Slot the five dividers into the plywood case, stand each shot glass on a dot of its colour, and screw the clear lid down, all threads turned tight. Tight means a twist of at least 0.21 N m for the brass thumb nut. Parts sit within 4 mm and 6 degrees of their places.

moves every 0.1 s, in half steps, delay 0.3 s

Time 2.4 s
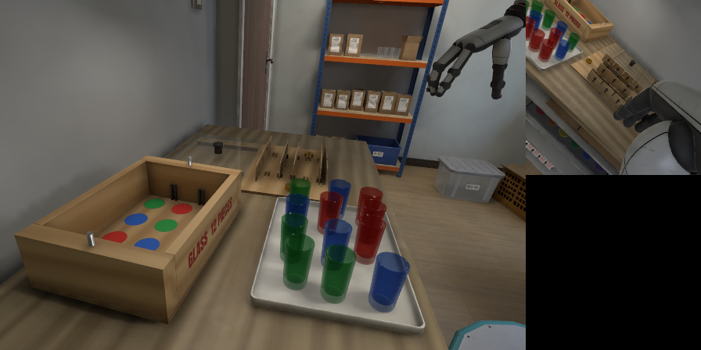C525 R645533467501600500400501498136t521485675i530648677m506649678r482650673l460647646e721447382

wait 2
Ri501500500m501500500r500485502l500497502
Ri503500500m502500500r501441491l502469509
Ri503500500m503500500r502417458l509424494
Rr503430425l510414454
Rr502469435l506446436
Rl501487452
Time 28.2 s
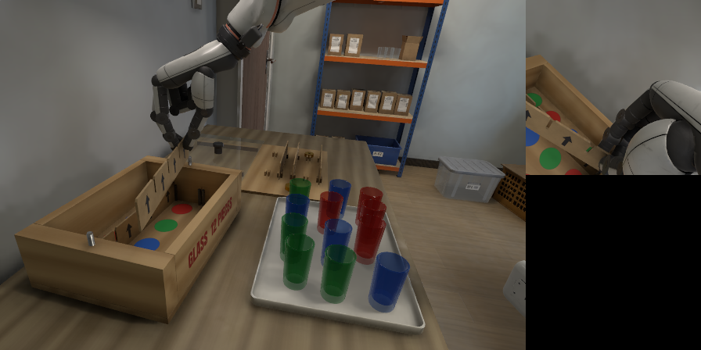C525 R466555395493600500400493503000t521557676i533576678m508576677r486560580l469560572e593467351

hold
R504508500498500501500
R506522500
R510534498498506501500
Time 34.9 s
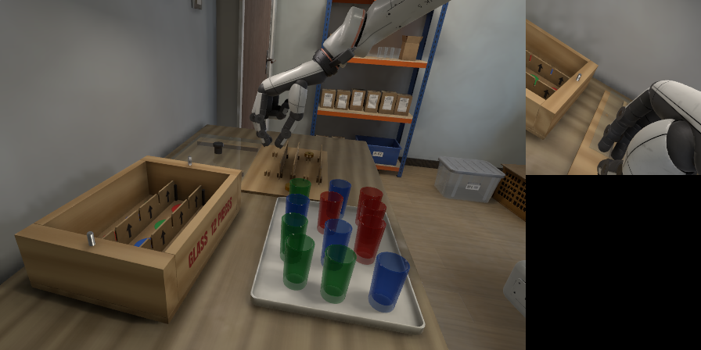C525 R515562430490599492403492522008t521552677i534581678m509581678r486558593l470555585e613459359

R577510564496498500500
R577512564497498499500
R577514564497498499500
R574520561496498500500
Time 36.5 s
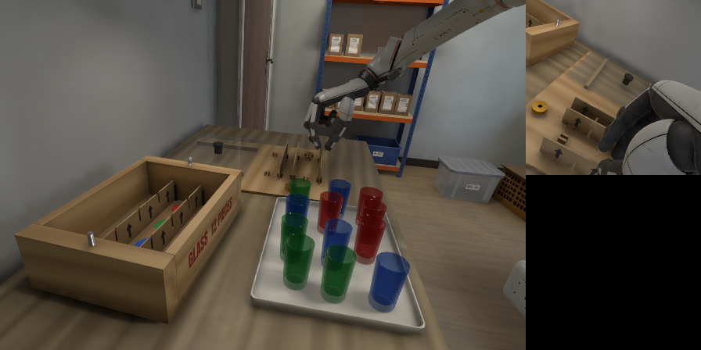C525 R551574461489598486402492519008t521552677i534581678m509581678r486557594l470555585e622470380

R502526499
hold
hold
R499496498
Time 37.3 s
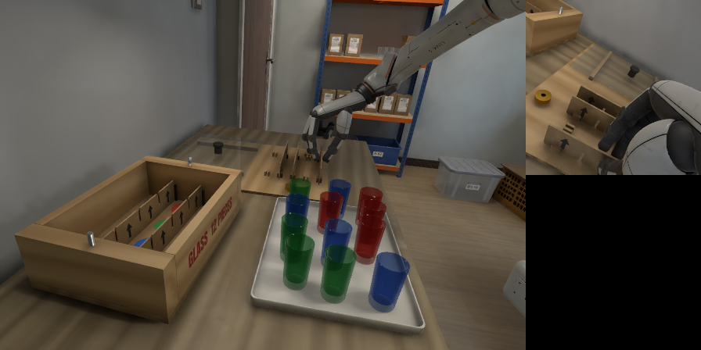C525 R550583460489598486402492519008t521552677i534581678m509581678r486557594l470555585e621473383

R499498498
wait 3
Rt500506500i500494500m500495500
hold
Rt500506500i500494500m500495500
Rt501504498i499498499m500499499
Rt501509497i498496498m500497498r500500497l501500498
R501500497t502515495i498493497m500495497r500500496l501501496
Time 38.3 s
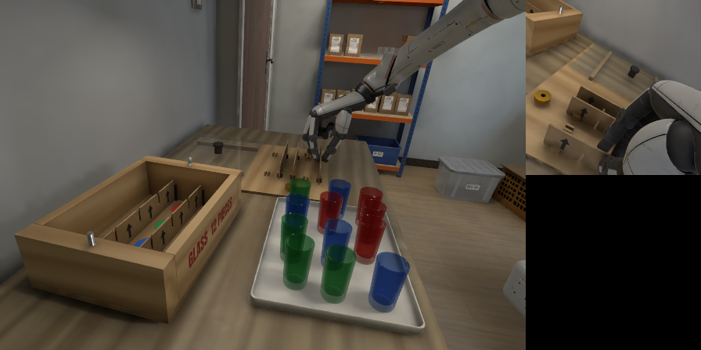C525 R550583460489598486402492519001t521555677i534577679m509578678r486557594l470555585e621473383

R501486497t502516495i498492497m500494497r500500496
R501462497m499493497r500500496l501501496
R501432497m499493497r500500496l501501497
R501410497r500500496l501501497
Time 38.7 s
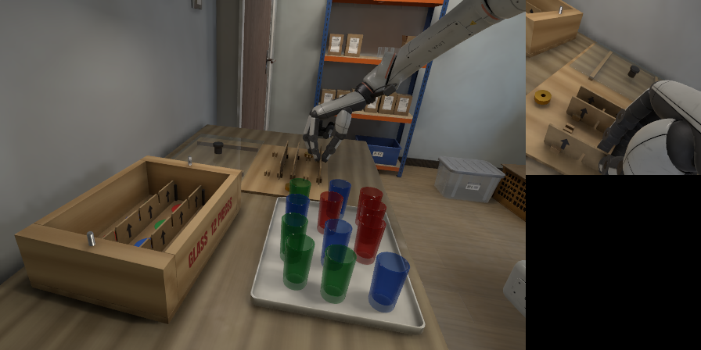C525 R550583460490598486402492519000t521556677i533577678m509577678r486557592l470556583e621473383

R493400492500504500500r500501496l500501497
R477404479499510498500
R457422461499518496500r500501496l500501497
R440444446501528497500
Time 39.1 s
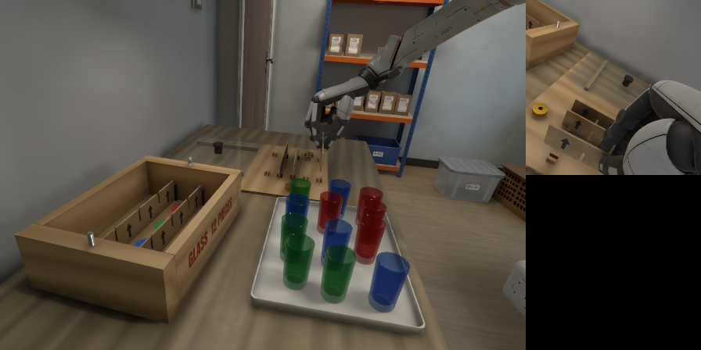C525 R550570460489598486402492519000t521557677i533576678m508577678r486557587l470557578e622468379

R430466437503532497500r499501497l500501497
R424482433503534497500
R427492436501534497500r499502498
R433498440502532499500
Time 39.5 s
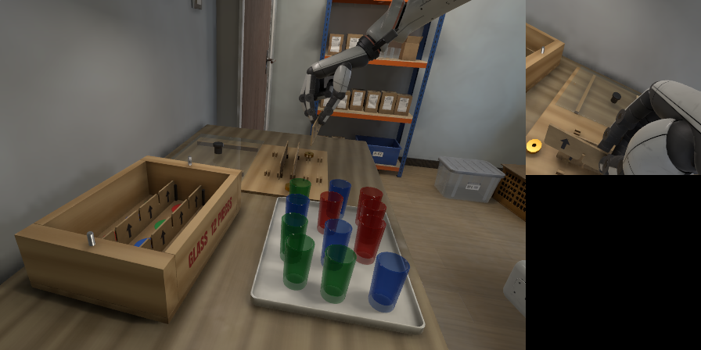C525 R541553453489599488406493532000t521557677i533576678m508577678r486558582l470558574e623460366

R439498444502530499500
R450498455502524499500t501515495r500502499
R458498465502520499500
R463498467500518500500
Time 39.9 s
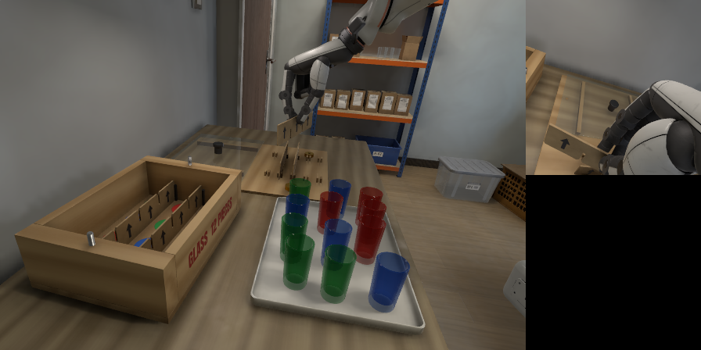C525 R525551440488599491417495555000t521557677i533576678m508577678r486560580l469559573e621455353

R463498465501518502500
R465498466503518501500
R465498466502518499500
R463498467500518500500
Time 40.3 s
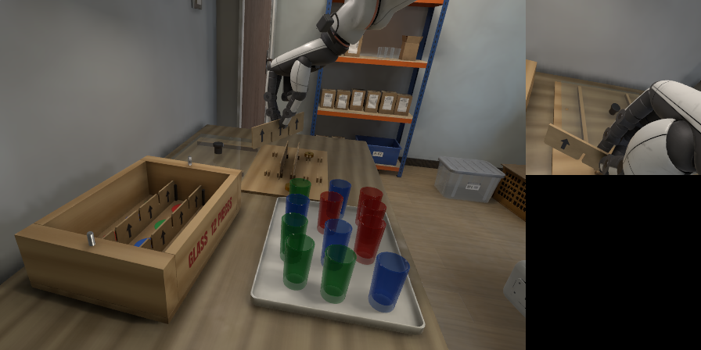C525 R515551432488599494427495568000t521557677i533576678m508577678r486561579l469559573e619453348

R461498466500520500500
R454498460500522500500
R450498455500524500500
R443498449503528501500
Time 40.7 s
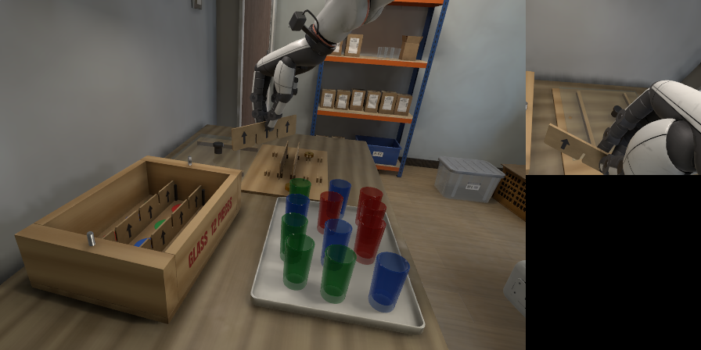C525 R507550425487599497437494577000t521557677i533576678m508577678r486561579l469559572e616453345

R435496444503532501500
R428498438501536502500
R426500437501536502500
R425500435501534502500
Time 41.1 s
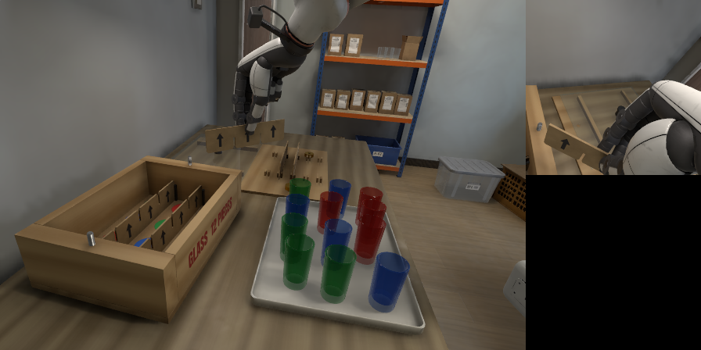C525 R495550416486599500453494588000t521557677i533576678m508577678r486561579l469559572e610455342

R427498434501534502500
R428500438499534503500
R428504438500534504500
R443516449499528503500
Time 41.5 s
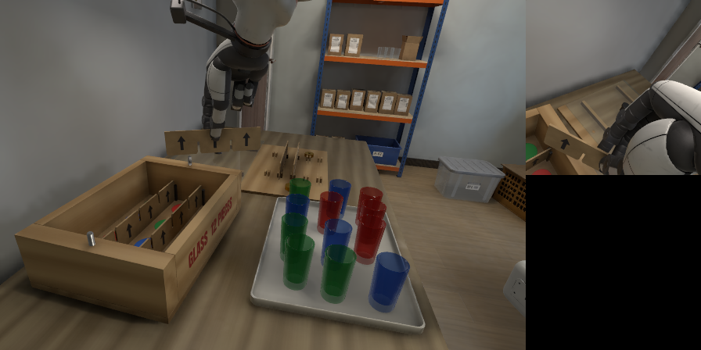C525 R479550403485599504478493597000t521557677i533576678m508577678r486561579l469559572e596462339

R469534469500514500500
R490534491500504500500
hold
R503500501
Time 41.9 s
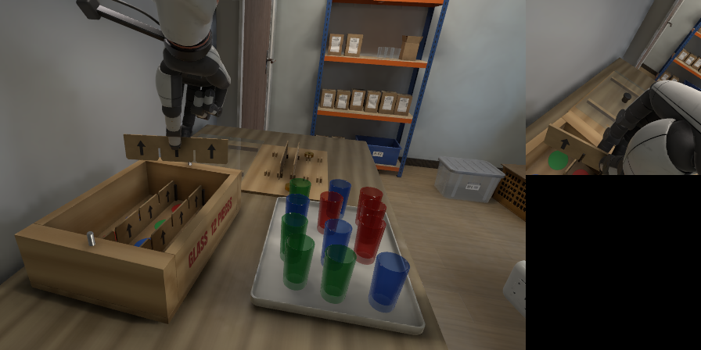C525 R463552390485598508503492600000t521557677i533576678m508577678r486561579l469559572e578475335

hold
hold
hold
hold
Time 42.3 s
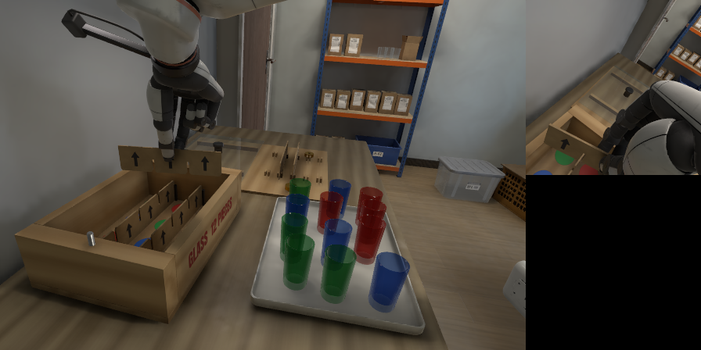C525 R462556389485598509505492600000t521557677i533576678m508577678r486561579l469559572e576477334

R503498501
hold
R503498501
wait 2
R502502499501500502500
R501506497503500501500
R501512497
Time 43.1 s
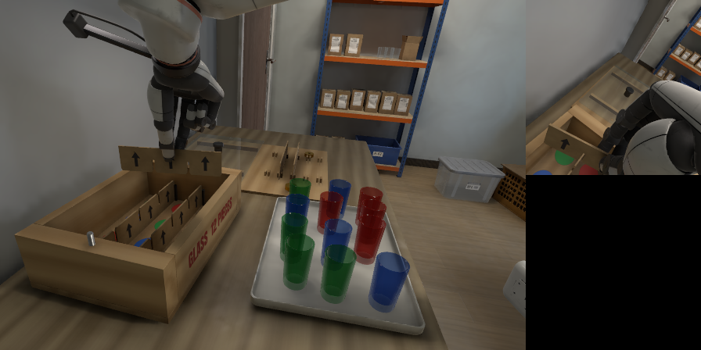C525 R462556389485598509505492600000t521557677i533576678m508577678r486561579l469559572e576477334

R502516499
R503524501500502500500
R503528501501506502500
R502530499501510502500
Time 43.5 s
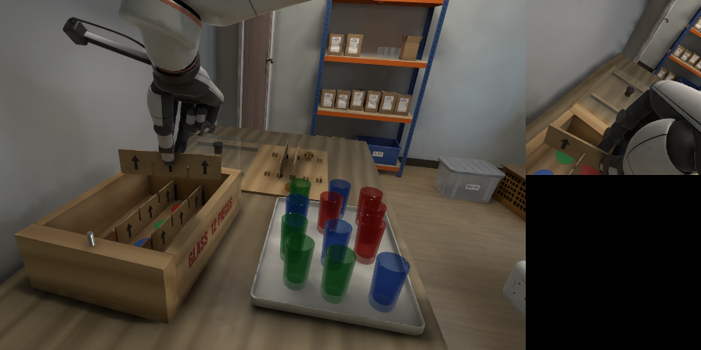C525 R462558389485598510505491599000t521557677i533576678m508577678r486561579l469559572e576478334

R501526497500514500500
R501516497
R500504500
hold
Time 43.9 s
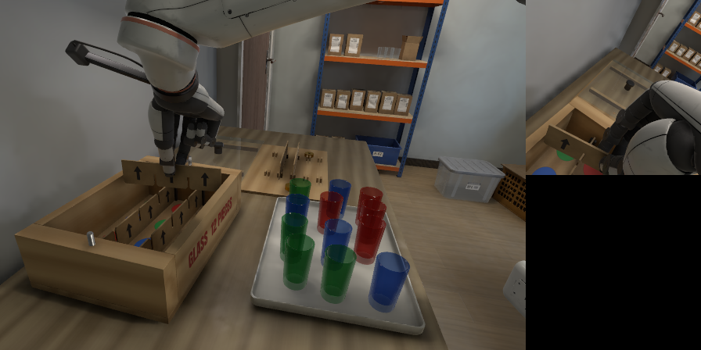C525 R462564389484598511509491599000t521557677i533576678m508577678r486561579l469559572e574480334

hold
R502500499502512499500
R501504497501522497500
R500510496501518497500
R502512499502510499500
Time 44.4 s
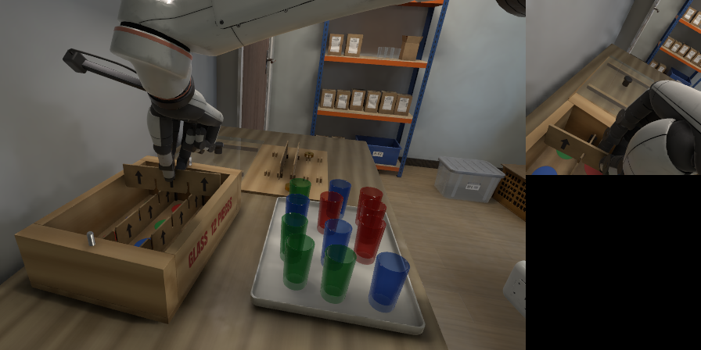C525 R462567389485598511513491599000t521557677i533576678m508577678r486561579l469559572e572482334

R503516501
R502522499
R502514499
R502502499
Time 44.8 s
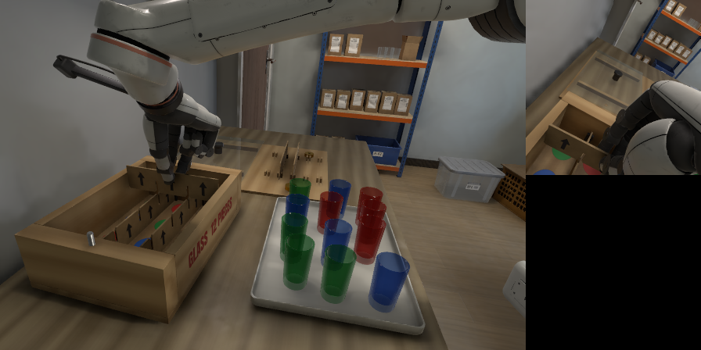C525 R462568389488598514525489596000t521557677i533576678m508577678r486561579l469559572e567489334

hold
hold
R503508501
R503518501
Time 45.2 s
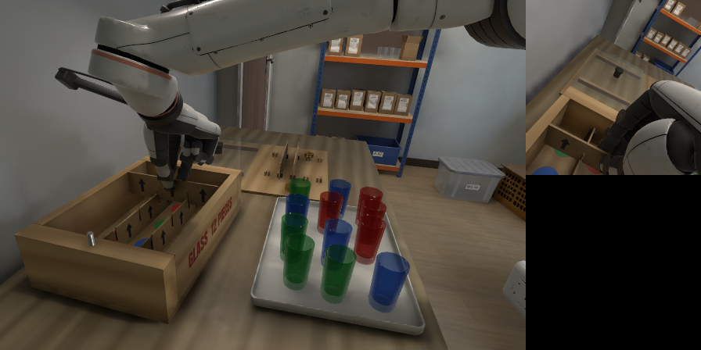C525 R462572389488598514526489596000t521557677i533576678m508577678r486561579l469559572e566490334

R503526501
R502530499
R502532499
R502528499
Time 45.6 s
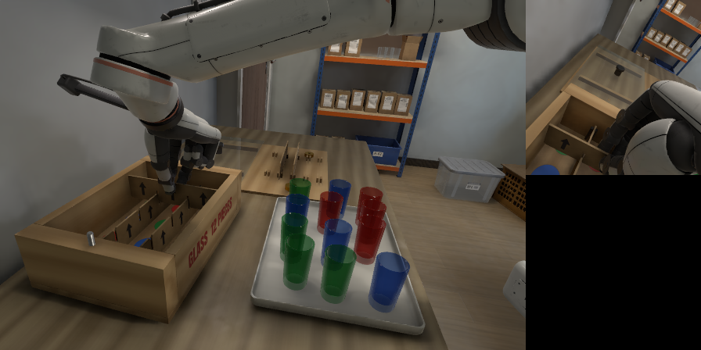C525 R462575389488598514526489596000t521557677i533576678m508577678r486561579l469559572e566491334

R502514499
hold
hold
R503498501
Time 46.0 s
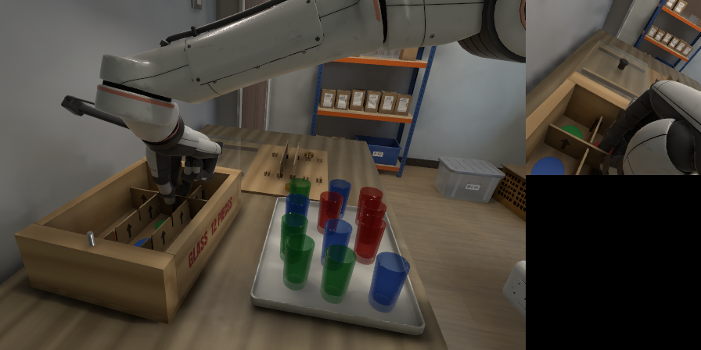C525 R462581389488598514526489596000t521557677i533576678m508577678r486561579l469559572e565493334

Rt501511496i499494498m500495498
Rt500504499i500498499m500498499
Rt500499500i500501500m500501500
Rt500499500i500502500
Rt500498500i500502500m500502500
R502500499t500498500i500502500m500502500
Rt500497500i500503500m500503500
Rm500502500r500499502l500499502
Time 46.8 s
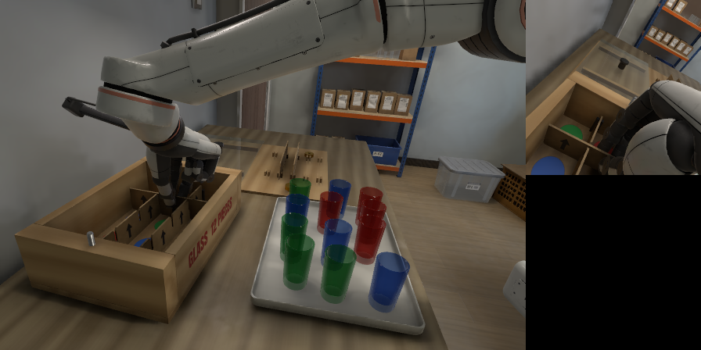C525 R462581389488598514526489596001t521555677i534578678m509578678r486561579l469559572e565493334

Rr500495505l500499505
Rt501499500r500497508l500498504
R502492499r500499505l501498507
R502470499r500500503l501498506
